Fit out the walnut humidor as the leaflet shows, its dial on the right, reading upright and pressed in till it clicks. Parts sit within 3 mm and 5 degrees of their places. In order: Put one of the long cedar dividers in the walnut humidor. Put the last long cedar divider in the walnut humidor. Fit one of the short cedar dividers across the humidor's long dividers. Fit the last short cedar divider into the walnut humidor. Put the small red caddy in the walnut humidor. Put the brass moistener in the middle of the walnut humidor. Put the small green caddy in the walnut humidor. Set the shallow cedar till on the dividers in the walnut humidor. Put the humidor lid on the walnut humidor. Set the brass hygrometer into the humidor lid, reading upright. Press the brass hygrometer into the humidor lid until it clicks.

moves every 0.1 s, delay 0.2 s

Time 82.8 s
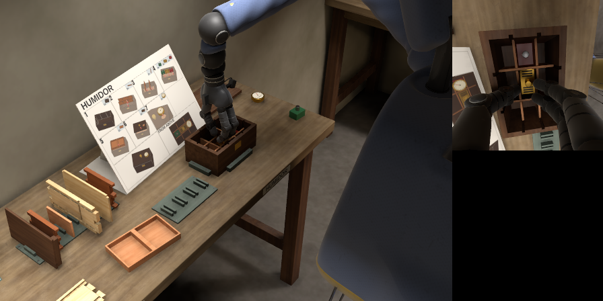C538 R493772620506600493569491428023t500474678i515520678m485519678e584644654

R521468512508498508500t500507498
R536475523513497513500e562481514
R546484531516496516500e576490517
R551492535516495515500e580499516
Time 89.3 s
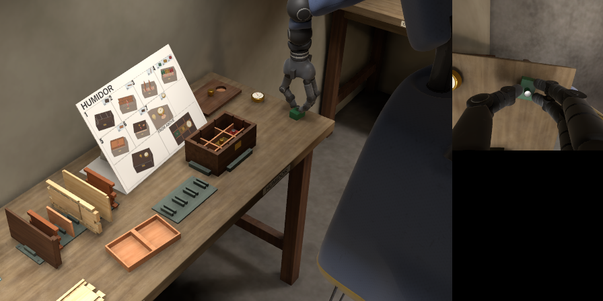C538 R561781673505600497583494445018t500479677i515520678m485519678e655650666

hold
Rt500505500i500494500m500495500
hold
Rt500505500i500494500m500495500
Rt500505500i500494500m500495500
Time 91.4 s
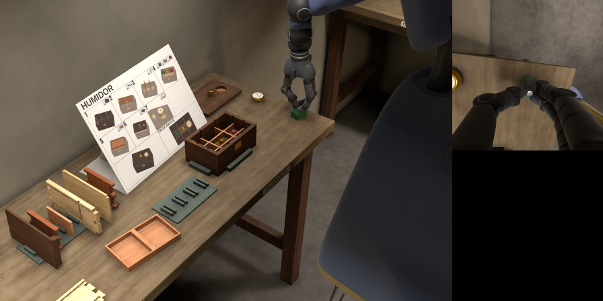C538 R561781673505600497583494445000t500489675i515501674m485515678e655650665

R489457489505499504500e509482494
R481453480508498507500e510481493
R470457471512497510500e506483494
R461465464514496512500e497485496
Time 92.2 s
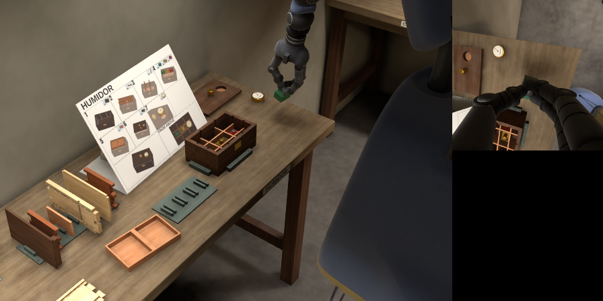C538 R544753658486597518585521452000t500489675i515501674m485515678e655636661

R450496456500495503500e448492498
R450498457497495501500e445493496
R450500458495496497500e439494493
R450500458493496493500e433495489
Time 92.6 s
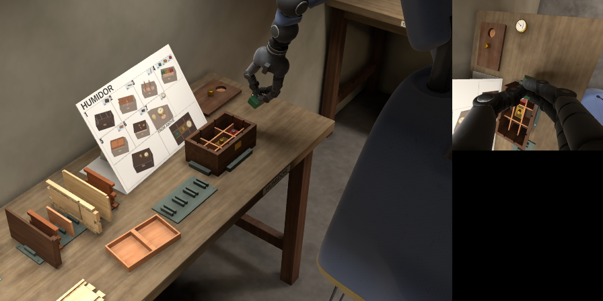C538 R523750640477594524586531459000t500489675i515501674m485515678e634630660

R450502459490496488500e427497484
R451503461488496484500e424501480
R456507465487497483500e426508478
R463511470488497485500e435513479
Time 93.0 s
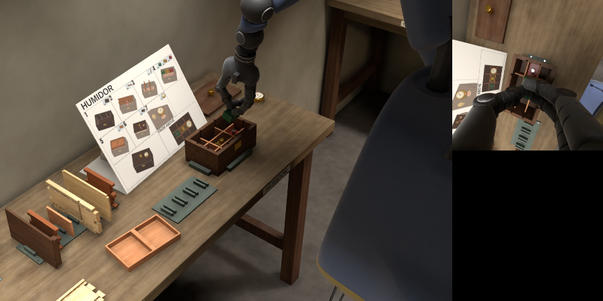C538 R502750623485598513590519461000t500489675i515501674m485515678e604626655

R477518481492498490500
R490523490497499495500
R499520497t500514494m500480491
R501513498
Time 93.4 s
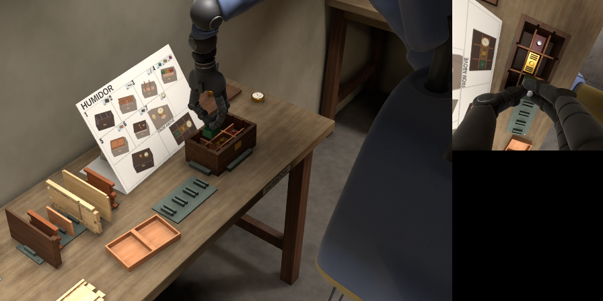C538 R487756610507600497593493465000t500489675i515501674m485515678e578630646

R501507499
R500505498
R499502498
hold
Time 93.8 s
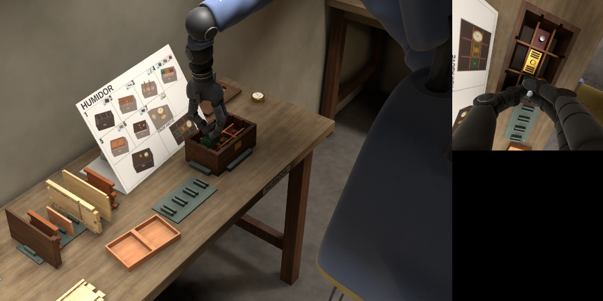C538 R487763610508600497593491465000t500489676i515501674m485514678e574634646

hold
hold
hold
R500499498500500501500
R498501497502499504500
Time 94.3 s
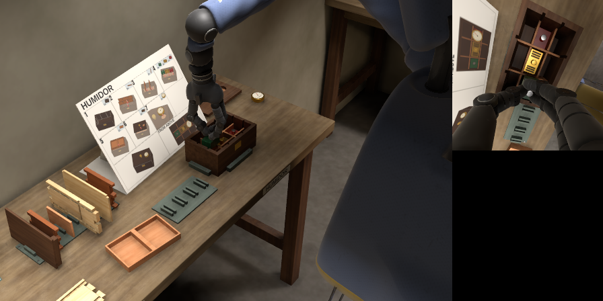C538 R486764610508600497593491465000t500489676i515501674m485514678e574635646

R498503496504498506500
R498503495505497507500
R499503496504498506500
R500503497
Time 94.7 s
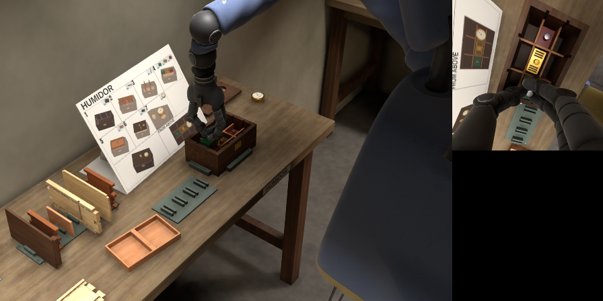C538 R486765609502600500594498466000t500489676i515501674m485514678e575635647

R502503497
R503501497
R501501498498500498500
R498501500496500495500
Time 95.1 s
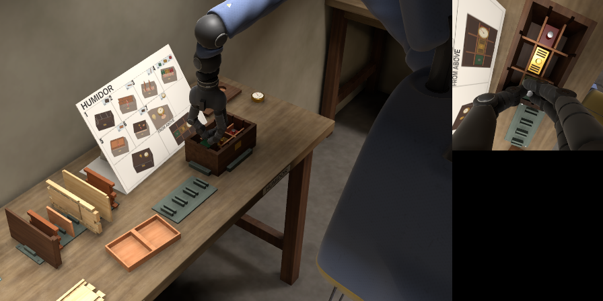C538 R486767608498600503595503467000t500489676i515501674m485514678e577636648

R497503501495500493500
R497504501496500495500
R498504500498500497500e492504497
R499504499
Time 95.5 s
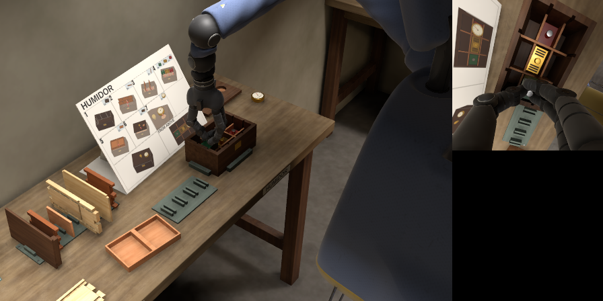C538 R485768609505600497594494468000t500489676i515501674m485514678e574638647

R499504498500500499500
R500505499
R500505499m500479491
R500505499
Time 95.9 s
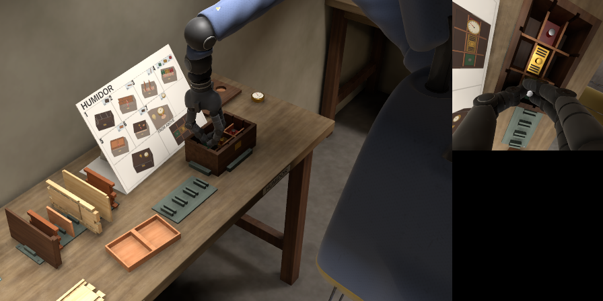C538 R485770609507600496594492468000t500489676i515501674m485514678e572639647

R500505499
R500504499
R500502499
hold
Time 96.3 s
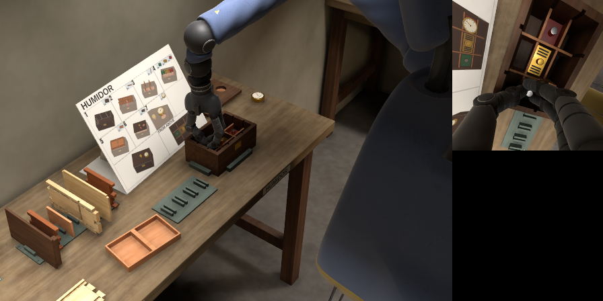C538 R485773609507600496594492468000t500489676i515501674m485514678e571641647

hold
Rt500512495i500496498m500482492
Rt500505498i500498499m500492497
Rt500499500i500501500m500501500
Rt500498500i500502500m500502500
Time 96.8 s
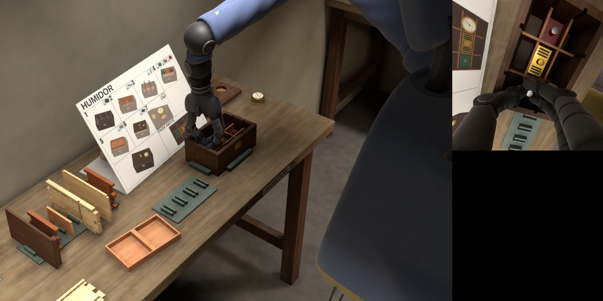C538 R485774609507600496594492468000t500489676i515501674m485514678e571641647

Rt500497500i500503500m500503500
Rt500496500i500504500m500503500
Rt500490500i500513502m500507499
Rt500489500i500515503m500504499
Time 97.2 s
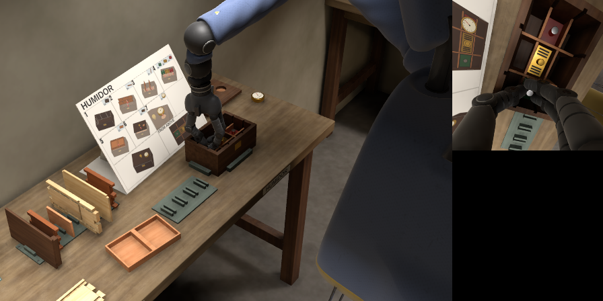C538 R485773609507600496594492468001t500487676i515503674m485517679e571641647

Rt500490501i500513503
Rt500496501i500508502
Rt500498501
hold
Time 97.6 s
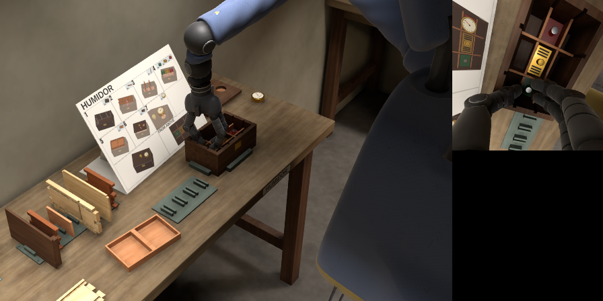C538 R485773609507600496594492468020t500477676i515517676m485522678e571641647

R500498499t500499501i500502501
R500495498
R500490498
R500480498t500501500
R500471497500500501500
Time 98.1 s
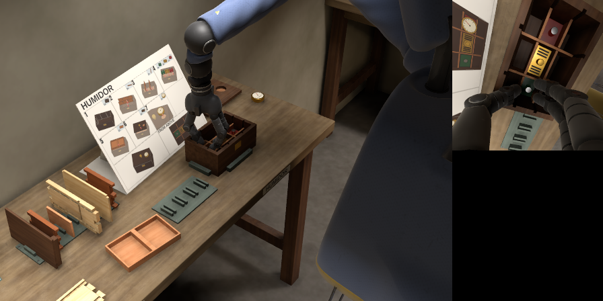C538 R485773609507600496594492468023t500476677i515521678m485522678e571641647

R495470484502494506500e508481497
R488474467505488513500e507481496
R481482451508482518500e499486494
R477489444509479520500e491492491
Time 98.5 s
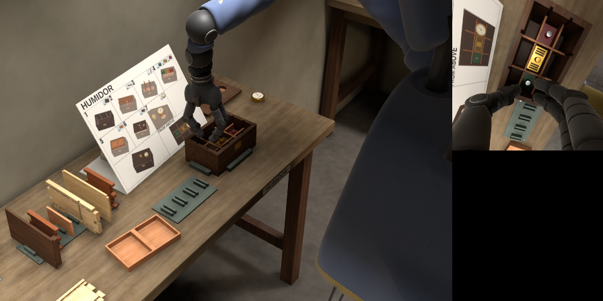C538 R484763607503600497595496470023t500476677i515522678m485522678e574635646

R475494440509478518500e480495486
R475497440509479515500e472497481
R475497440507479510500e466497477
R474498440505480506500e463499473
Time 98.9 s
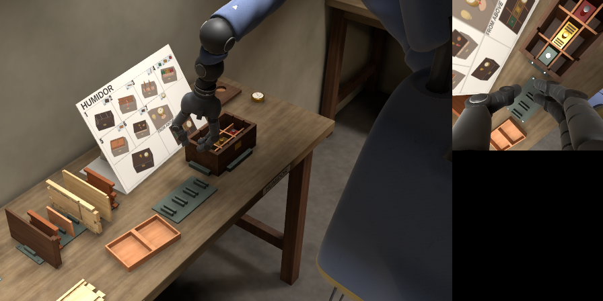C538 R475758586477597507597523499023t500477677i515522678m485522678e570629641

R474499441504480502500e460500469
R474501441504480498500e458501465
R473503442503480493500e454502457
R472506442503481489500e451504450
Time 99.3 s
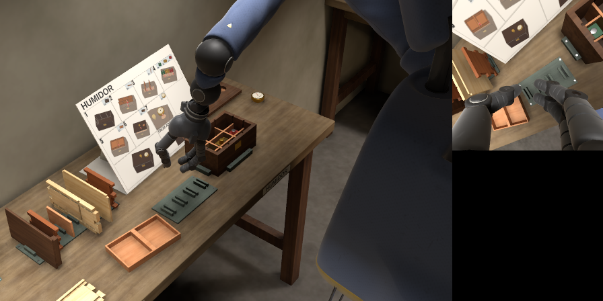C538 R464758561466594507591531529023t500477677i515522678m485522678e554627629

R472509444502482485500e450510446
R474511446502483482500e448532451
R477515453501485482500e451542455
R482520461500488484500e459535455
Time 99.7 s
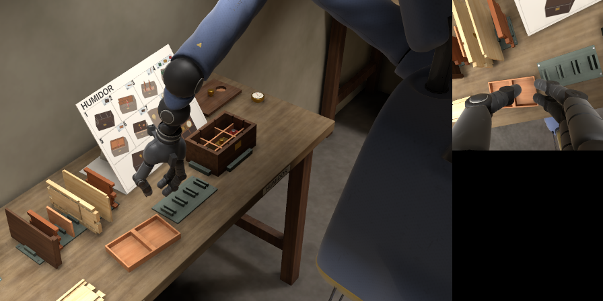C538 R452760537479598503582515555023t500477677i515522678m485522678e533628607

R488523475500492490500
R495525487500496495500
R500519497
R502514500e496519504
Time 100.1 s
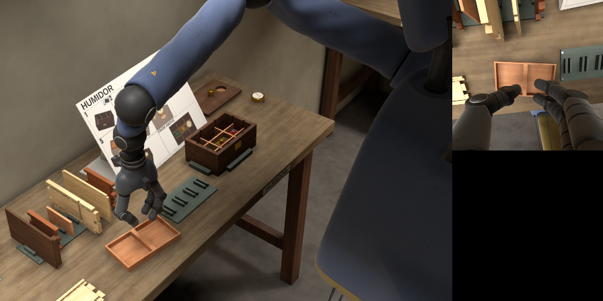C538 R445769521502600502572497569023t500477677i515522678m485522678e517641589

R502508501e498516506
R501505500
R501502499
hold
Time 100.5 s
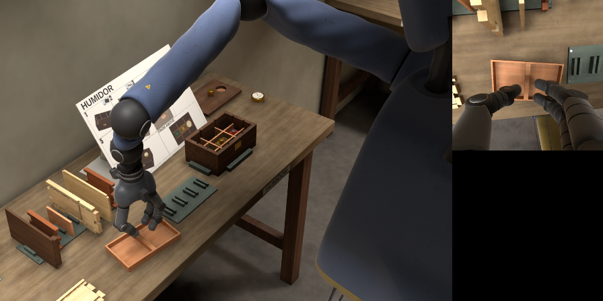C538 R445776520503600502572496570023t500477677i515522678m485522678e514648588

hold
hold
hold
hold
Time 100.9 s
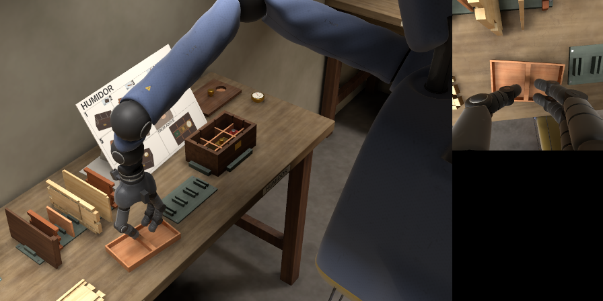C538 R445776520503600502572497570023t500477677i515522678m485522678e514649589

hold
R501499500
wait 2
R501504499
R502510500
R502518500
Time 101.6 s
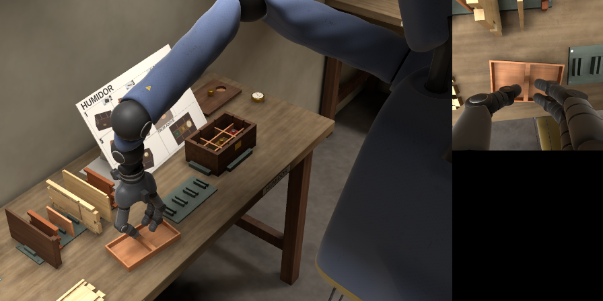C538 R445777521503600502572497570023t500477677i515522678m485522678e514649589

R501521500
R501518499
R501511499
R501505500
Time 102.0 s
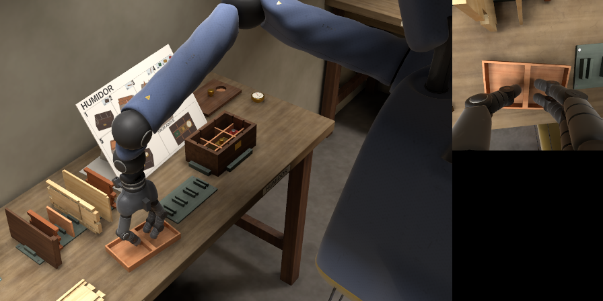C538 R445784521503600502572496570023t500477677i515522678m485522678e513653589

hold
hold
hold
Rt500505500i500496500m500497500
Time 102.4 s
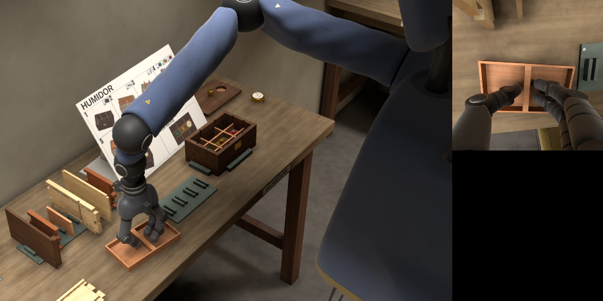C538 R445786521503600502572497570023t500477677i515522678m485522678e513655589

Ri500495500m500496500
Rt500505500i500495500
Rt500505500i500495500m500496500
Rt500505500i500495500m500496500
Rt500500499i500495500m500496501
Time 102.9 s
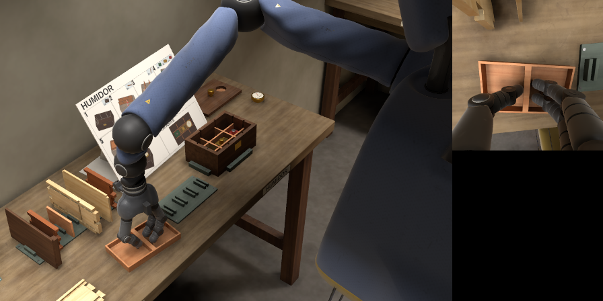C538 R445786521502600502572497570015t500481677i515517678m485519678e513655589

Rt500499500i500499500m500496501
Rm500495500
Rm500494499
Rt500506498i500493498m500495498
Rt500513495i500489496m500491496
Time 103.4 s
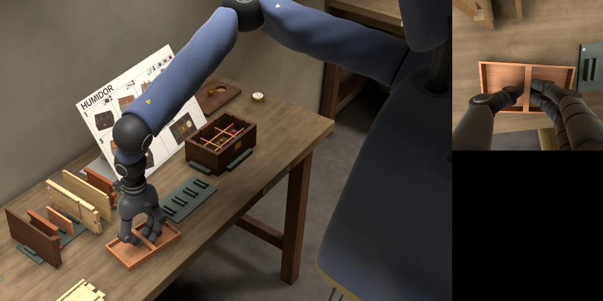C538 R445786521502600502572497570010t500482677i515515679m485514679e513655589

Rt500518492i500485494m500487494
R500499499m500487494
R500495499m500486494
R501488499t500517493
R502478501
R503468503500500501500
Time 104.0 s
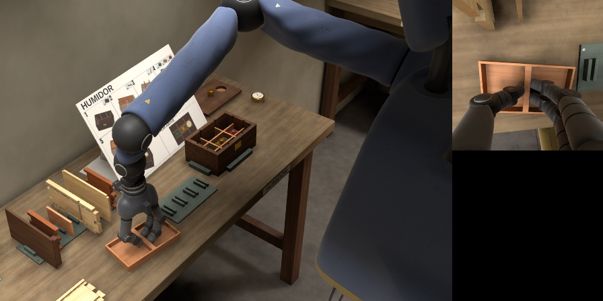C538 R445786521503600502572497570006t500484676i515512678m485512678e513655589

R507458510501499503500
R513453519501499506500
R520455533500499509500
R526463543500498511500
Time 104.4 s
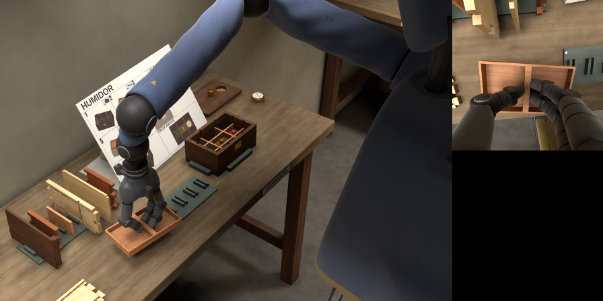C538 R447772524499600503571498570006t500484676i515513678m485512678e516647592

R530471549501497511500
R532477552502497510500e553480552
R532483553502498508500e553485548
R532488553502498506500e553489545
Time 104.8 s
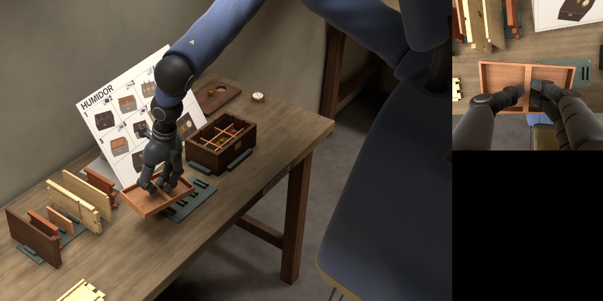C538 R457757542483599504568509572006t500484676i515513678m485512678e534634612

R531492553503498503500
R531495554503498501500
R531498554503498499500
R531500554502498497500
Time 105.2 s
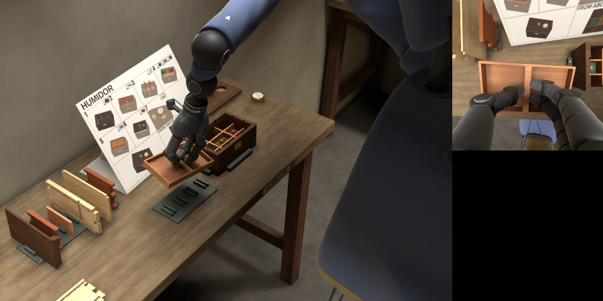C538 R470753565475597506565512575006t500484676i515513678m485512678e556629631

R531501554502498496500e546501527
R531501554501498495500e545501524
R530501553500498494500e543502521
R528502552499498492500e539505519
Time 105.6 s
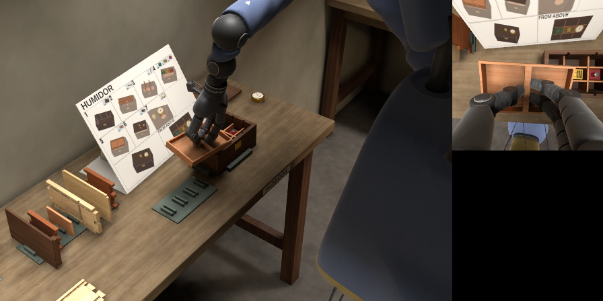C538 R483753589478597508563508577006t500484676i515513678m485512678e576629645

R525504546499498492500e531506514
R521504539498499493500e525505511
R516506528499499494500
R511508519500500496500
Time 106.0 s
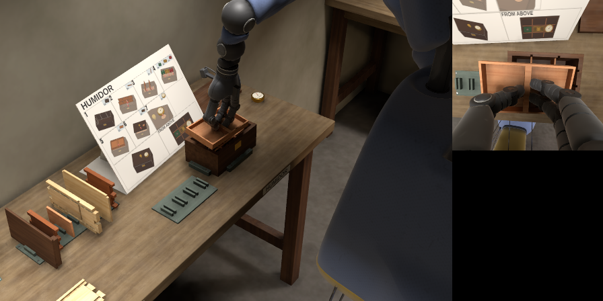C538 R495755610487599505561504579006t500484676i515513678m485512678e593630653

R506511509500500498500
R502509502
R500506499
R499504498501500500500
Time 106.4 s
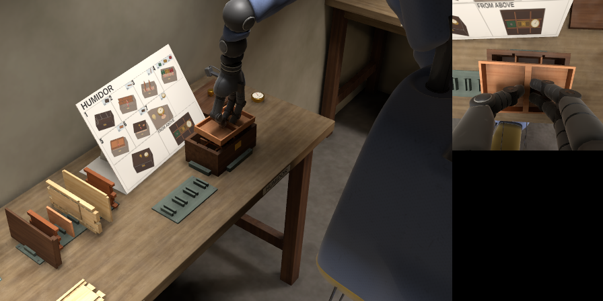C538 R499759618492600504561502579006t500484676i515513678m485512678e598632655

hold
hold
hold
hold
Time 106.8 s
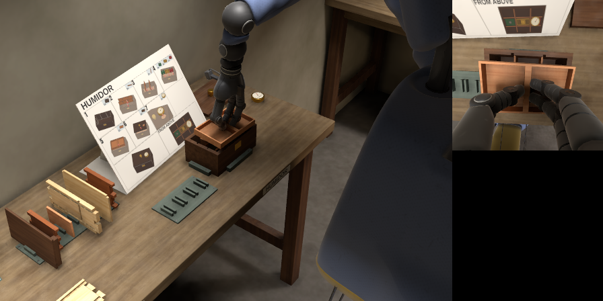C538 R499761618492600504561502579006t500484676i515513678m485512678e597634655

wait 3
R500498498
hold
hold
R499499498
hold
hold
R496499501
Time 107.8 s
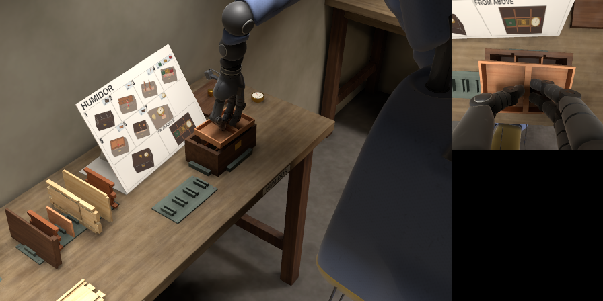C538 R499761618492600504561502579006t500484676i515513678m485512678e596634655

R493500503500499500500
R491501504
R492502503
R495503501
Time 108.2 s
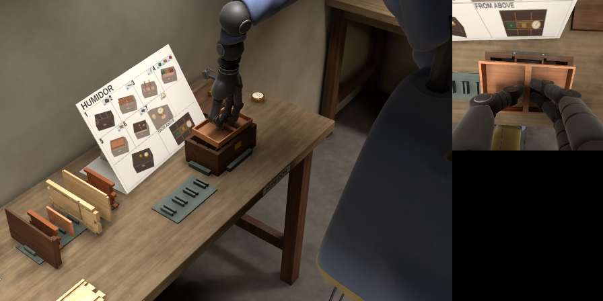C538 R497762619492600504561502580006t500484676i515513678m485512678e595634655

R499503499
R502503498
R503502499
R504501499
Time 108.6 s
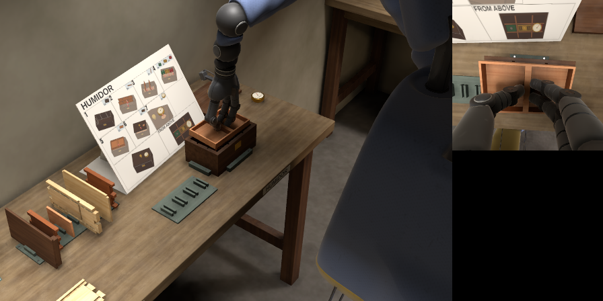C538 R495763620492600504561502580006t500484676i515513678m485512678e594635655

R503500499499500499500
R501501499499500497500
R499503499500500495500
R498505498500500494500
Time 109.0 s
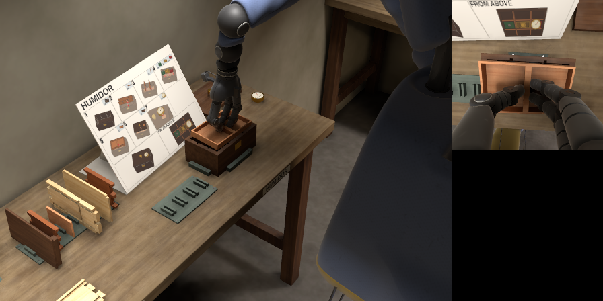C538 R496764620493600503561502580006t500484676i515513678m485512678e595636656

R498505499500500494500
R498506499499500496500
R499507499500500498500
R500508499
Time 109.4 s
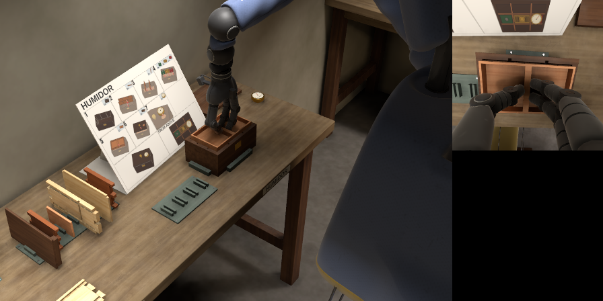C538 R496767620501600503560497580006t500484676i515513678m485512678e588637653

R499508498
R499507498
R499505498e496503499
R499502498500500500500
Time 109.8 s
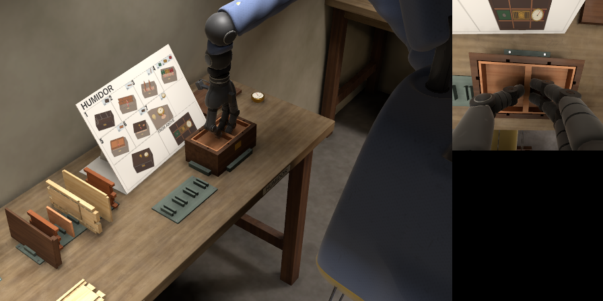C538 R495771620502600502560497580006t500484676i515513678m485512678e586639653

R499500498
hold
R500499499
hold
